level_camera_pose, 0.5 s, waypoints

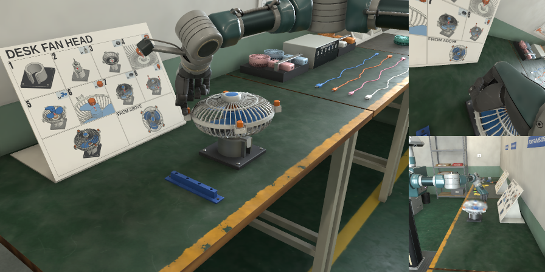R -35 359 881, -1 100 0, -11 0 99, 0, tips 30 56 85, 18 46 124, 6 44 74, -10 40 66, -22 39 60. Base. Camera 478, 1 43 90, 100 -2 0
R491590470499600500489500599000t500500500i500500500m500500500r500500500l500500500 B500500500

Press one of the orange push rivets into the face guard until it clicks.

R492590471500600500489500599000t491490497i495531505
